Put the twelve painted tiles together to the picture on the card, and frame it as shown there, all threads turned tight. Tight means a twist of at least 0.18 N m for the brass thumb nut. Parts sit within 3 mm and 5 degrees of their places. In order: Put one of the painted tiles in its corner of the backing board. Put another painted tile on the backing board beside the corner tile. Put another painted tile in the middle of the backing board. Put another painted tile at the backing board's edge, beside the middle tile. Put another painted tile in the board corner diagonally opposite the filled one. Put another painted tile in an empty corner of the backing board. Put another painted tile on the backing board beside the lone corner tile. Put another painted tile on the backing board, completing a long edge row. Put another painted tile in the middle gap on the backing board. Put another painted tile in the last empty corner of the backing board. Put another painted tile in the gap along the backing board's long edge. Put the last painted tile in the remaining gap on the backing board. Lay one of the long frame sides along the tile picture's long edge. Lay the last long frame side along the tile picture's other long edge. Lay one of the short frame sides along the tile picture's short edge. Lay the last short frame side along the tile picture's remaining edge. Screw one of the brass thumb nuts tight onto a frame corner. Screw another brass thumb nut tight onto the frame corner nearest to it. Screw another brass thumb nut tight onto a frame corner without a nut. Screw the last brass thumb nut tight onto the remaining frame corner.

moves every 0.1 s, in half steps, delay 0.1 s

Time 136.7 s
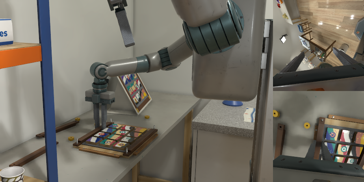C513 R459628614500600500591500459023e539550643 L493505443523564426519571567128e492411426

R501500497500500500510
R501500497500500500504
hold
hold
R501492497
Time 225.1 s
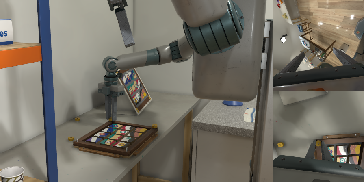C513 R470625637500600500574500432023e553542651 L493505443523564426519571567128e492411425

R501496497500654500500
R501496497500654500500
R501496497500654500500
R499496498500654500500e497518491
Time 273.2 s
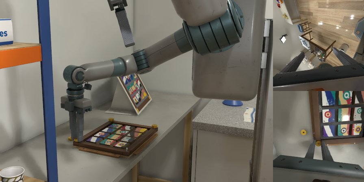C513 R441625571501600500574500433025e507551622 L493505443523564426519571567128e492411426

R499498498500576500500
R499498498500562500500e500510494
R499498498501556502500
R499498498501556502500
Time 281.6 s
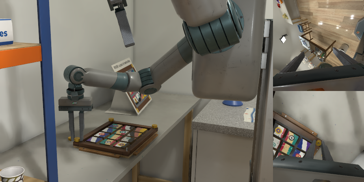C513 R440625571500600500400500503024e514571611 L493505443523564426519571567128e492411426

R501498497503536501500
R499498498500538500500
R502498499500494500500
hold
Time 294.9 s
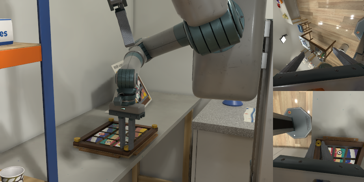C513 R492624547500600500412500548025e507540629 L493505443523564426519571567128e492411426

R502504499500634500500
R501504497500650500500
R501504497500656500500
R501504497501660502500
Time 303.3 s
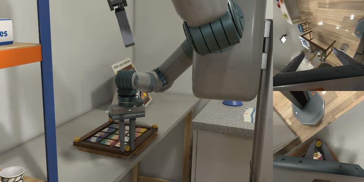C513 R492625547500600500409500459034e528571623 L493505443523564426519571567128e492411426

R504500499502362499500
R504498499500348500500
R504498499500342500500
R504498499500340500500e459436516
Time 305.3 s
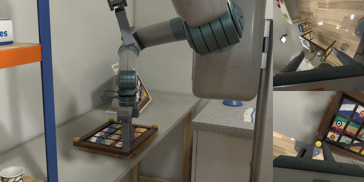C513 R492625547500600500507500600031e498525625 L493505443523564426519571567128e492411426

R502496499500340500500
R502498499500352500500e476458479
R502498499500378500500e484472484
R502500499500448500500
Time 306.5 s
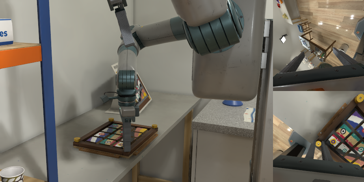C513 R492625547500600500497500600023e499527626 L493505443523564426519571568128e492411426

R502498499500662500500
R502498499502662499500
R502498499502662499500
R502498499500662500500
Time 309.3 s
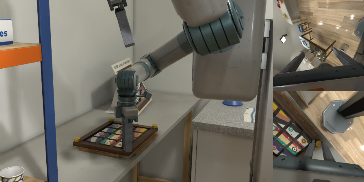C513 R492625547500600500540500408031e517554628 L493505443523564426519571567128e492411426

R502498499502340499500
R502498499500338500500
R502498499499338498500
R502498499500338500500
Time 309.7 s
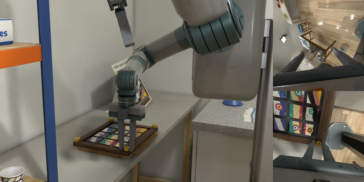C513 R492625547500600500596500472031e510545629 L493505443523564426519571567128e492411426

R502498499500338500500e460436492
R502496499500338500500
R502496499500338500500
R502496499500338500500
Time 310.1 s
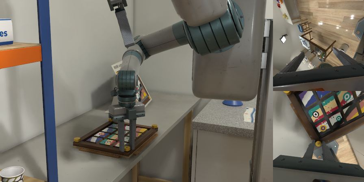C513 R492625547500600500582500557031e504535628 L493505443523564426519571567128e492411426

R502498499500340500500
R502498499500340500500
R502498499500338500500e458426474
R502498499500338500500
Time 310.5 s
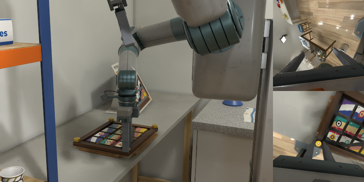C513 R492625547500600500518500598031e498525625 L493505443523564426519571567128e492411426

R502498499500340500500e459430467
R502498499500354500500e478462480
R502498499500374500500
R503498501500414500500
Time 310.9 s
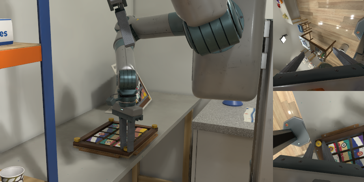C513 R492625547499600500429500570031e492515621 L493505443523564426519571567128e492411426

R503498501500452500500
R502498499
hold
hold
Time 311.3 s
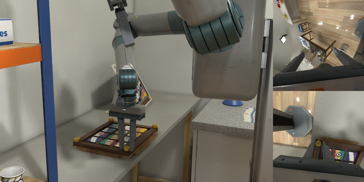C513 R492625547500600500408500539031e491513619 L493505443523564426519571567128e492411426

hold
R502498499500534500469
R502498499500572500500
R502500499500610500500
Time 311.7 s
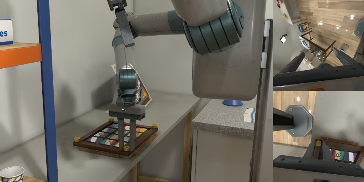C513 R492625547500600500409500542025e491513620 L493505443523564426519571567128e492411426

R502500499500636500500
R502500499500652500500
R502498499500658500500
R502498499500660500500
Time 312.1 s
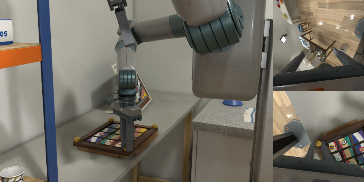C513 R492625547500600500445500584024e496521624 L493505443523564426519571568128e492411426

R502498499500662500500
R502498499500662500500
R502498499500662500500
R502498499500662500500
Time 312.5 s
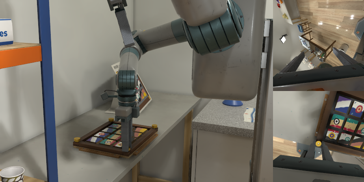C513 R492625547500600500540500592024e503532627 L493505443523564426519571568128e492411426

R502498499500662500500
R502498499500662500500
R502498499500662500500e535554503
R502498499500662500500
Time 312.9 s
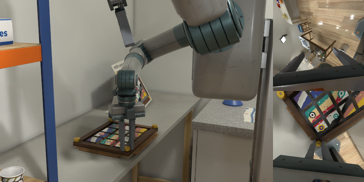C513 R492625547500600500596500527024e509542629 L493505443523564426519571568128e492411426

R502498499500662500500
R502498499500662500500
R502498499500662500500
R502498499500662500500
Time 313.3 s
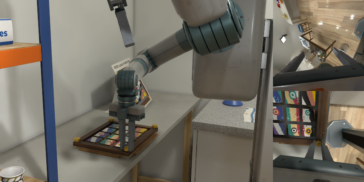C513 R492625547500600500582500443024e515551628 L493505443523564426519571568128e492411426

R502498499500662500500e536556488
R502498499500662500500
R502498499500662500500
R502498499500662500500
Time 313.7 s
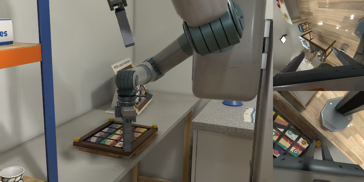C513 R492625547500600500507500400024e521561627 L493505443523564426519571568128e492411426

R502498499500660500500e535552478
R502498499500646500500e519528487
R502498499500624500500
R502498499500576500500
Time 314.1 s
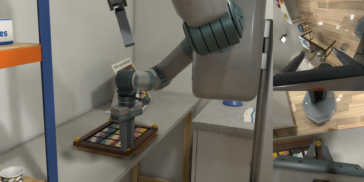C513 R492625547500600500429500430024e527569624 L493505443523564426519571568128e492411426

R502498499500526500500
R502498499500490500500
R502498499500472500500e487482506
R502498499500466500500
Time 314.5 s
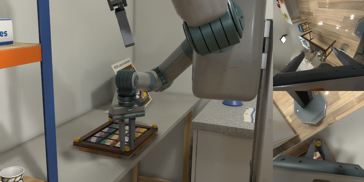C513 R492625547500600500412500453024e527571623 L493505443523564426519571567128e492411426

R501498497500456500510
R501498497500424500508
R501498497500388500500
R502498499500360500500e462444519
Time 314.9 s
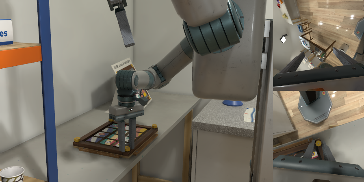C513 R492625547500600500426500432032e525567624 L493505443523564426519571567128e492411426

R502498499500346500500
R502498499500342500500
R502498499500340500500
R502498499500338500500e461438511
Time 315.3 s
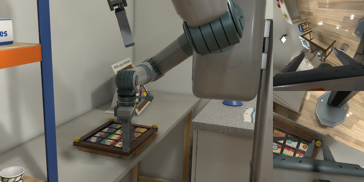C513 R492625547500600500486500401031e519559627 L493505443523564426519571567128e492411426

R504498499500338500500
R502498499500338500500
R502498499500338500500
R502496499500338500500e460436501
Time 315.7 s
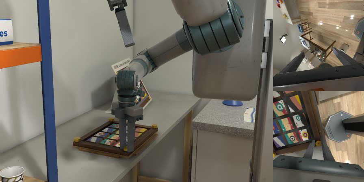C513 R492625547500600500575500434031e513550628 L493505443523564426519571567128e492411426

R502496499500338500500
R502496499500340500500
R502498499500340500500
R502498499500338500500
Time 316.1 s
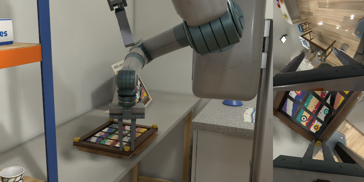C513 R492625547500600500599500517031e507540628 L493505443523564426519571567128e492411426

R502498499500338500500
R502498499500338500500e458432482
R502498499500338500500
R502498499500338500500
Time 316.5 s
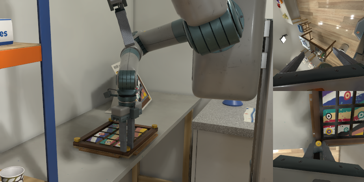C513 R492625547500600500549500587031e502530627 L493505443523564426519571567128e492411426

R502498499500338500500
R502498499500340500500
R502498499500342500500
R502498499500354500500e477458480
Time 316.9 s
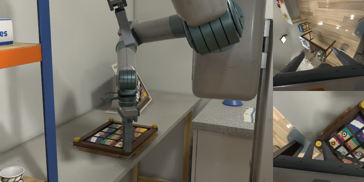C513 R492625547500600500464500593031e495520623 L493505443523564426519571567128e492411426

R502498499500378500500
R503498501500448500500
R503498501500522500469
R502498499500588500500
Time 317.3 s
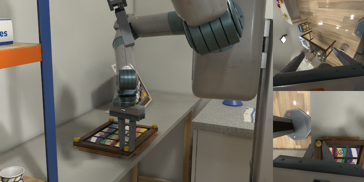C513 R492625547500600500414500550031e492514620 L493505443523564426519571567128e492411426

R502498499500628500500
R502498499500650500500
R502498499500658500500
R502498499500660500500
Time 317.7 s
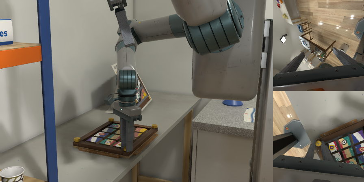C513 R492625547500600500454500589025e496521624 L493505443523564426519571567128e492411426

R502498499500662500500
R502498499500662500500
R502498499500662500500
R502498499500662500500
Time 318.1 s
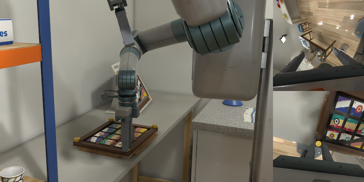C513 R492625547500600500540500592025e502532627 L493505443523564426519571568128e492411426

R502498499500662500500
R502498499500662500500
R501498497500656500500
R501498497500628500500
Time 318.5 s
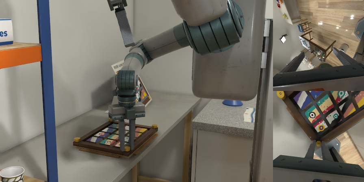C513 R492625547500600500596500527025e509542629 L493505443523564426519571568128e492411426

R501498497500598500500e519530500
R501498497500572500500
R501498497500560500500
R501498497500556500500
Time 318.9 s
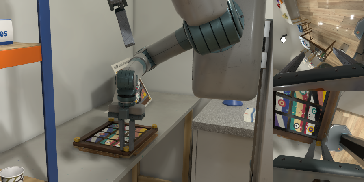C513 R492625547500600500594500466025e513549628 L493505443523564426519571567128e492411426

R501498497500560500500
R501498497500586500500
R501498497500618500500
R501498497500642500500
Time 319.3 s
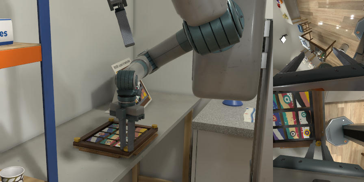C513 R492625547500600500577500436025e515552628 L493505443523564426519571567128e492411426

R501498497500654500500e535552490
R501498497501660502500
R501498497501662502500
R501498497501662502500
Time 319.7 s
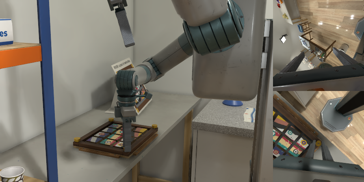C513 R492625547501600500518500402025e521561627 L493505443523564426519571567128e492411426

R502498499500656500500e537554479
R502498499500624500500e523532488
R502498499500588500500e508508497
R502498499500560500500
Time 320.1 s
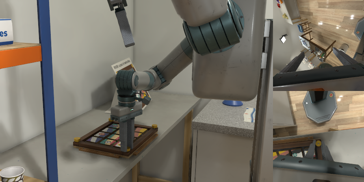C513 R492625547500600500431500428025e527569623 L493505443523564426519571568128e492411426

R502498499500546500500e500500500
R502498499500540500500
R501498497500536500500
R501498497500526500500
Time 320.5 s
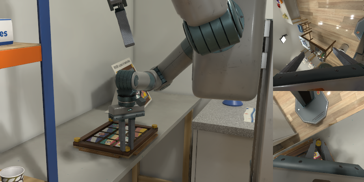C513 R492625548500600500413500452024e527570623 L493505443523564426519571567128e492411426

R502498499500496500500
hold
hold
hold
